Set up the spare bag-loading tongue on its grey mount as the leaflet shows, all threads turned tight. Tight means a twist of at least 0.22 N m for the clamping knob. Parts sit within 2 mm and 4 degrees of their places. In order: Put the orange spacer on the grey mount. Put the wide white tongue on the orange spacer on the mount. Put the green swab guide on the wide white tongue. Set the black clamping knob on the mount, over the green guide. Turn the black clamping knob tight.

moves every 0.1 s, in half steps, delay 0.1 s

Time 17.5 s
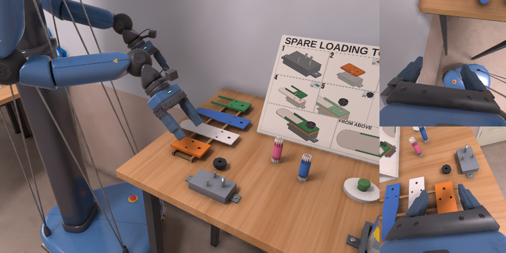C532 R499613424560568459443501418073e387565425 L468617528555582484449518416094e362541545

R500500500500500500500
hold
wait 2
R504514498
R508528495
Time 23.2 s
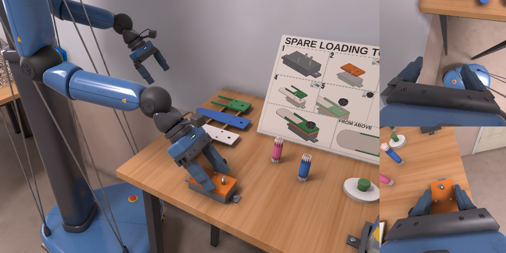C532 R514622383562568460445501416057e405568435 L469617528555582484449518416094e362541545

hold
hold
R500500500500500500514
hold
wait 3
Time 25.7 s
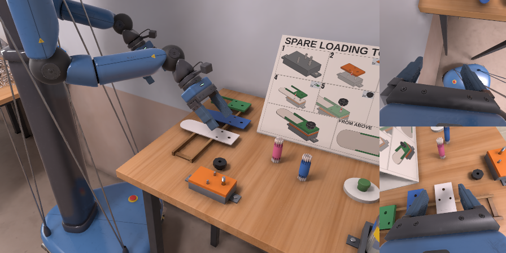C532 R521615437561568459445500417074e411568432 L469617528555582484449518416094e362541545

hold
hold
R504514498
R507528493
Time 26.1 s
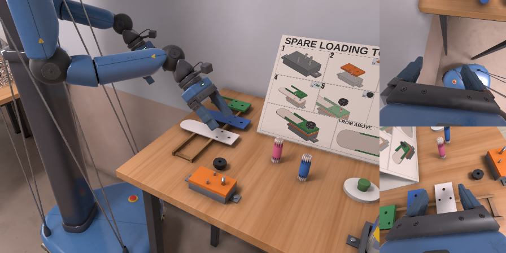C532 R521615437561568460445500417074e411568432 L469617528555582484449518416094e362541545

R511534491
R511534493
R510528495
R508520495500500500468
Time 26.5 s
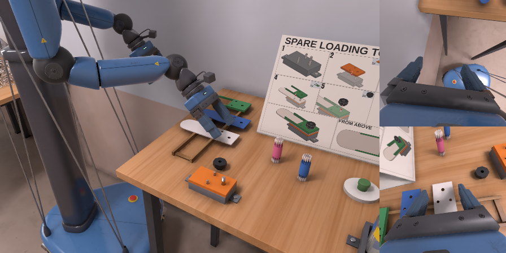C532 R524622436561568459445500417074e413568433 L469617528555582484449518416094e362541545

R504514498
R502506500
R500502500
hold
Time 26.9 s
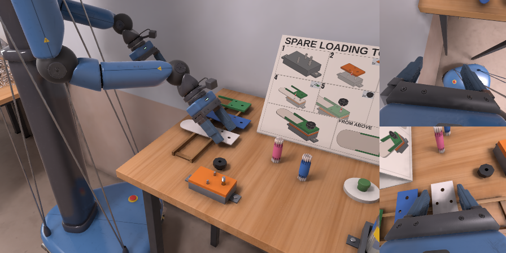C532 R525625435561568459445500417062e415568434 L469617528555582484449518416094e362541545

hold
R497476490
R496454474
R490454441
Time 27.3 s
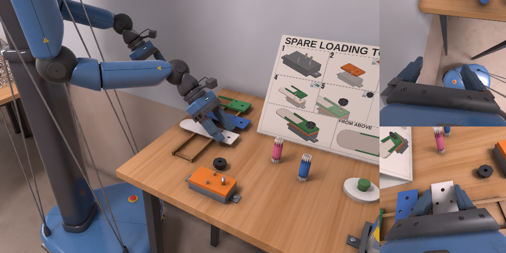C532 R524623434561568459445500417057e414568433 L469617528555582484449518416094e362541545

R483464407
R481470387498500498500
R481472381
R481476383
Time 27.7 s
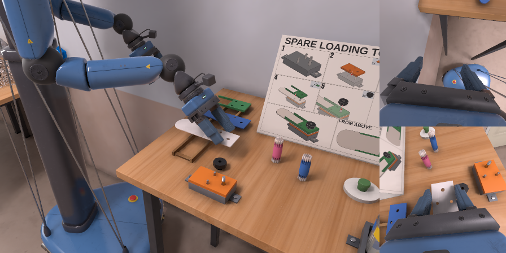C532 R522615419561568460445500416057e406568432 L469617528555582484449518416094e362541545

R481482389
R483494403
R484504419
R488514441
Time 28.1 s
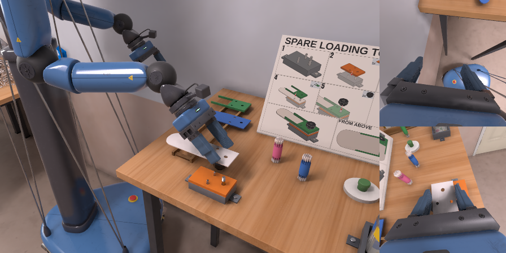C532 R517611392562567460445500416057e403568434 L469617528555582484449518416094e362541545

R492518461
R496512480
R499502494500500502500
hold
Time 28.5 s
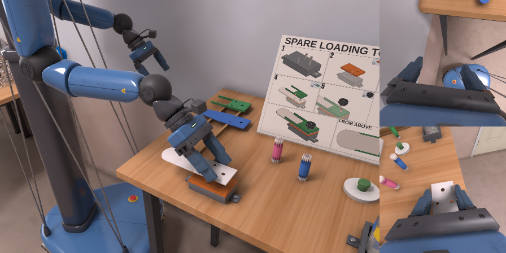C532 R515614382562567459445500416057e404568435 L469617528555582484449518416094e362541545

hold
R500500502
hold
hold
R500502500
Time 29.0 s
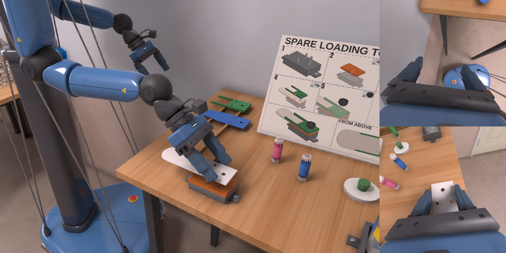C532 R515614382561568459445500416057e405568435 L469617528555582484449518416094e362541545

R500504500
R500506500
R500510500
R502512500
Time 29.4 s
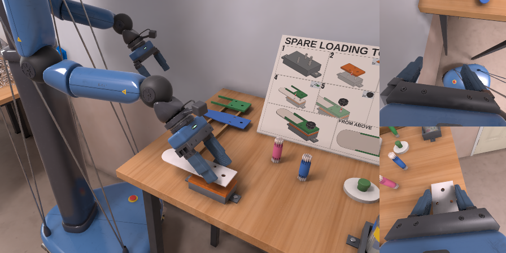C532 R515615382561568459445500416057e405568434 L469617528555582484449518416094e362541545

R502512500
R500512500
R498512500
R500510500
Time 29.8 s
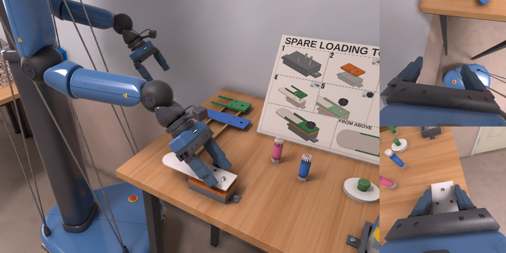C532 R515618382561568459445500416057e405568434 L469617528555582484449518416094e362541545

R500510500
R500510500
R500506500
hold
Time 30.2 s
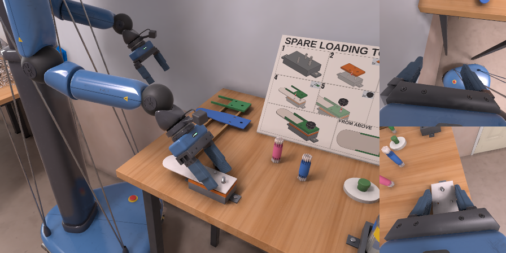C532 R515620382561568459445500416057e406568434 L469617528555582484449518416094e362541545

R500502500
hold
hold
R500502500500500500515
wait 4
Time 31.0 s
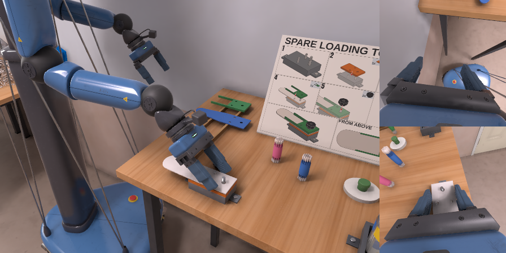C532 R515621382562567459445500416062e405568434 L468617528555582484449518416094e362541545

R500500500
hold
hold
R503478512
R507460527
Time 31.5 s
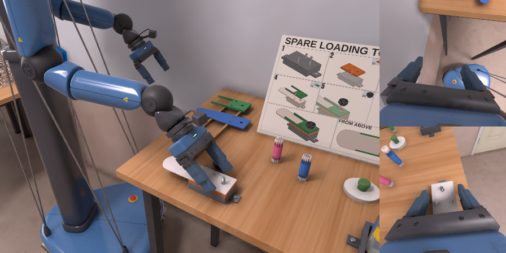C532 R515621382562568459445500416072e405568434 L469617528555582484449518416094e362541545

R516460557
R524470586
R530480604498500500500
R533490611498502500500
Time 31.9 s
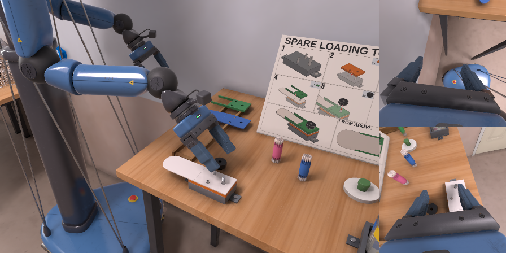C532 R518613395561568459445500417072e404568433 L468617528555582484449518416094e362541545

R533496615
R533500615498502500500
R533502613
R531504614
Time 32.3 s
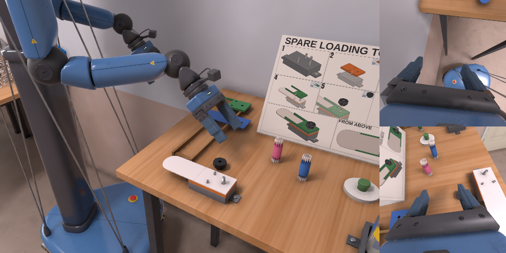C532 R526612420561567457443498418072e412568432 L469617528555582484449518416094e362541545

R531504616502502502500
R531506616
R531506616500502502500
R527504614
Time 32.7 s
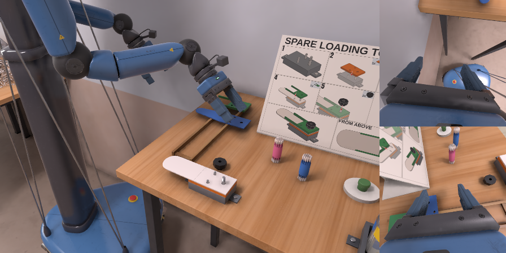C532 R533613445560567456442498418072e425567439 L469617528555582484449518416094e362541545

R521500611
R512498605502498500500
R505496592502496498500
R499496576504494496500
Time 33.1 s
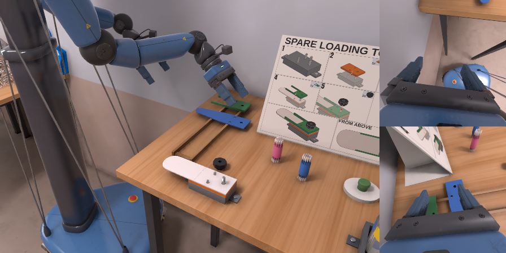C532 R538613467559567455442497419072e438562451 L469617528555582484449518416094e362541545

R497502557504494496500
R497510536502496498500
R500508518
hold
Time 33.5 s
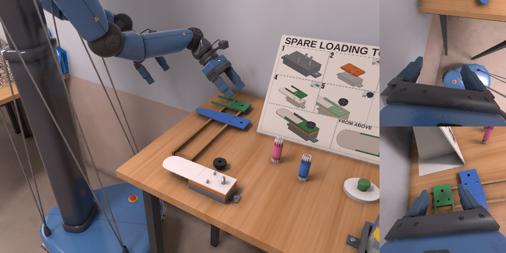C532 R538614483563566458445500417072e441559458 L468617528555582484449518416094e362541545

R500500500
hold
hold
R506514495
R511528493
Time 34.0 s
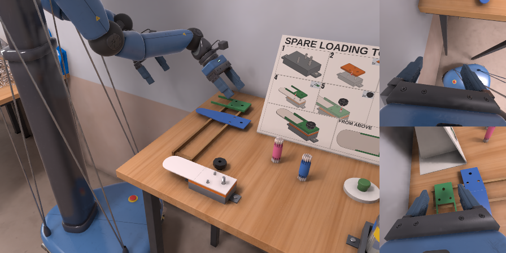C532 R538614484563566459445500417072e441559458 L469617528555582484449518416094e362541545

R514534495
R512532495
R509528493
R508520495500500500470
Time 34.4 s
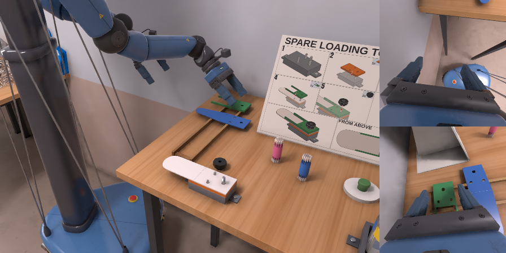C532 R540621483563566458445500417072e444557459 L469617528555582484449518416094e362541545

R504514498
R502508498
hold
hold
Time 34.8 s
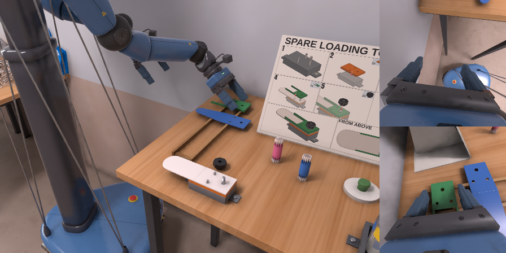C532 R541624482563566458445500417072e447556460 L469617528555582484449518416094e362541545

hold
hold
hold
hold
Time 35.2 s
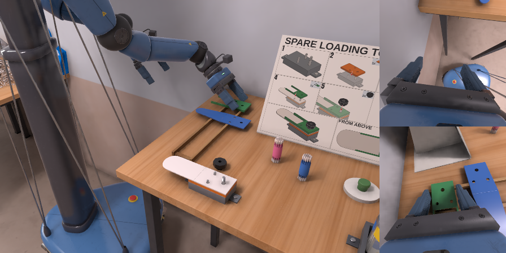C532 R542625482563566458445500417064e447556460 L469617528555582484449518416094e362541545

hold
hold
R497480488
R493460473
R486458443
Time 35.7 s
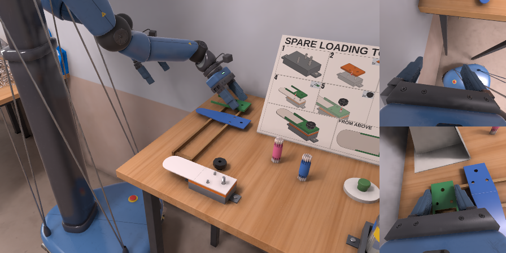C532 R541623481563566459445500417057e445557459 L469617528555582484449518416094e362541545

R482464413500502500500
R478474394
R475482386498502502500
R475486386
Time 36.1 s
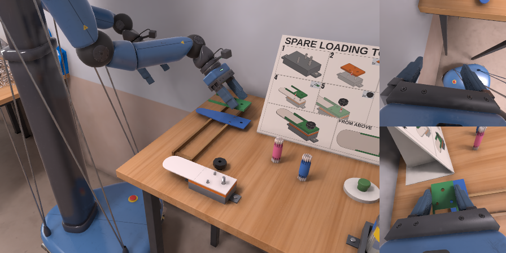C532 R537615464562567459444500417057e434564446 L469617528555582484449518416094e362541545

R475486386
R471486386 L500500502
R471484386
R471486384
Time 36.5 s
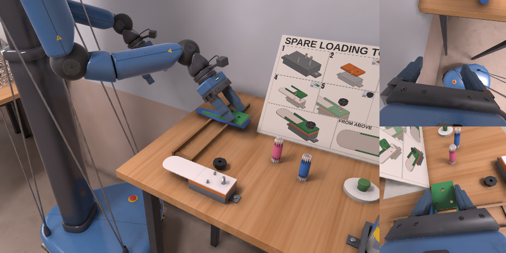C532 R531612438561567458444499417057e420568436 L469617528555582484449518416094e362541545

R471488386500500498500
R469492388
R469496388
R470500392
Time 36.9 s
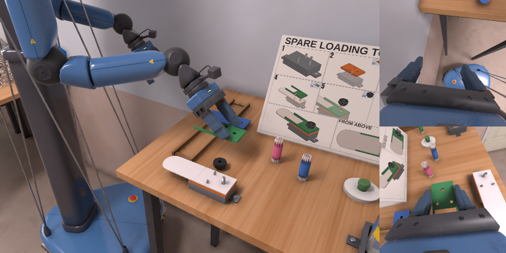C532 R524609413562567459444500417057e408568432 L469617528555582484449518416094e362541544

R470506400
R474510414498500498500
R479512430
R485516449500500500500
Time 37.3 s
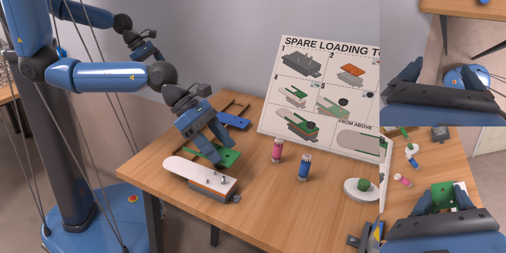C532 R518610391563566459445500417057e404568434 L469617528555582484449518416094e362541544

R489516465
R494510482
hold
R500500500
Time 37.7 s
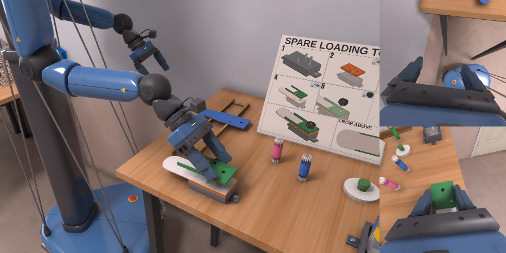C532 R515613382563566459445500417057e404568435 L469617528555582484449518416094e362541544

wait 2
R500500500
R500502500
R500506500
R500510500
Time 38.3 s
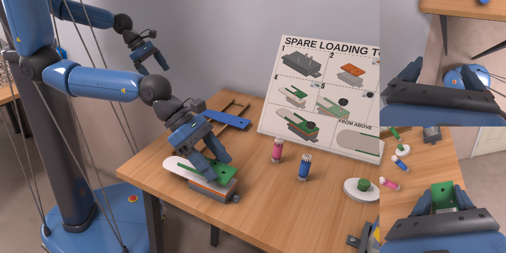C532 R515614382563566459445500417057e404568435 L469617528555582484449518416094e362541544

R500512500
R500512500
R500512500
R500512500
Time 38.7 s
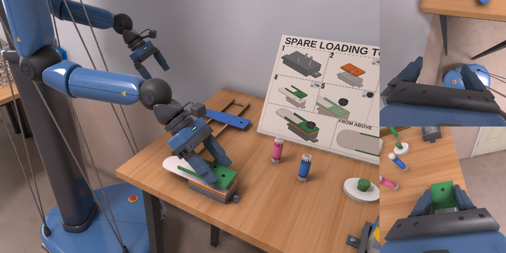C532 R515616382563566458445500417057e404568435 L469617528555582484449518416094e362541544

R500510500
R500510500
R500512500
R498514500
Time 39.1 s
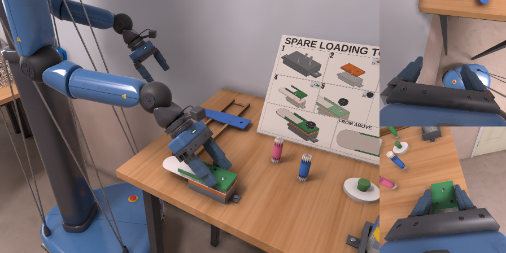C532 R515618382563565458445500417057e404568435 L468617528555582484449518416094e362541544

hold
hold
hold
hold
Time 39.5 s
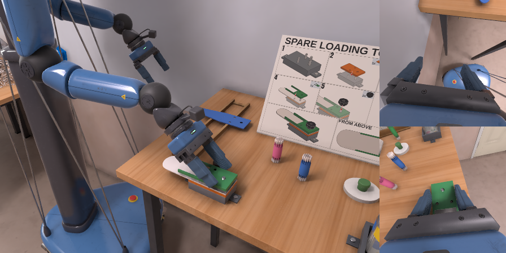C532 R515618382564565458445500417057e404568435 L468617529555582484449518416094e362541544

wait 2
R500512500
R498510500
R496508500
R498508502
R500508502
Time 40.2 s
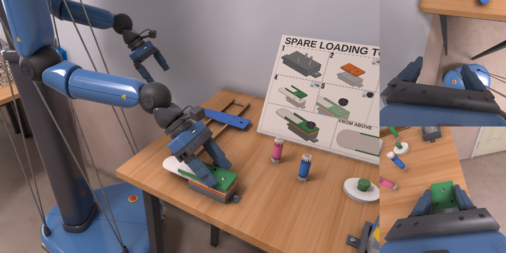C532 R515618382563565458445500417057e404568435 L469617529555582484449518416094e362541544

R500506502
R498498500
R498500500500498500500
R498504500500498502500
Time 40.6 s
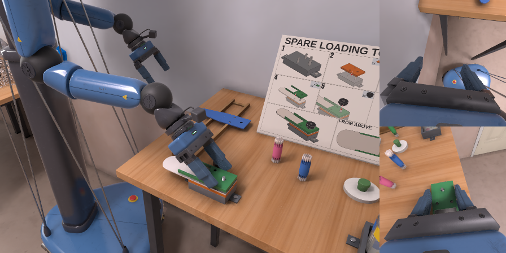C532 R515619382563566459445500417057e404568435 L469617528555582484449518416094e362541544

R498506500502500504500
R498508500
R498506500500500504500
R498506502502500504500
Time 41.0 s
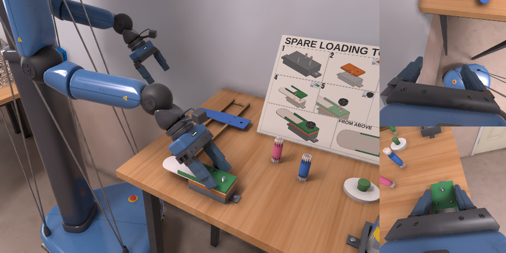C532 R515620382562567459445500416057e405568434 L469617528555582484449518416094e362541544

R498508500502500504500
hold
R498508500502500504500
hold
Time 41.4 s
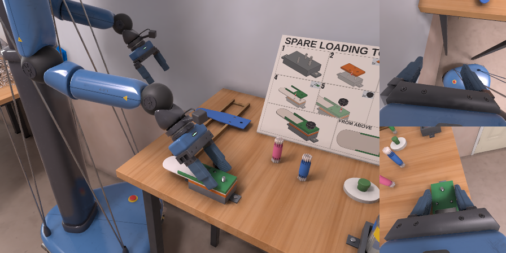C532 R515620382561568460445500416057e406568434 L468617529555582484449518416094e362541544

hold
R498506500
R500500500500500500500
hold
hold
